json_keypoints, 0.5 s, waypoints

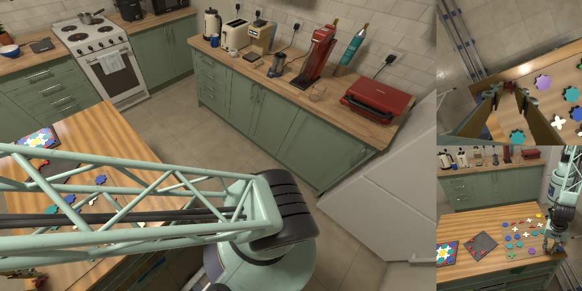R 450 669 57, 1 0 -100, 87 -50 1, 36. Base. Camera 33 161 821, 43 -40 -81, -68 -73 0
{"arm": {"points": [447.9, 668.5, 176.6, 425.4, 682.6, 56.3, 473.8, 654.5, 57.0]}, "base": [0.0, 0.0, 0.000]}

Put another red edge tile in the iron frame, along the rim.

{"arm": {"points": [449.0, 669.0, 159.6, 425.0, 683.0, 39.5, 473.5, 654.9, 39.6]}, "base": [0.0, 0.1, 0.000]}
